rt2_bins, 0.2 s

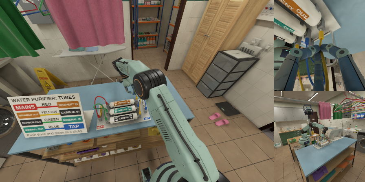R 551 112 145, -29 -34 -89, 35 -91 23, 2, tips 0 -7 146, 8 6 147, -10 2 147. Base. Head -12 46. Camera 50 194 687, 68 -14 -72, -20 -98 0

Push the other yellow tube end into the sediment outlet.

0 128 128 127 128 128 128 236 128 127 128 129 128 128 127 130 128 128 128 128 128 128
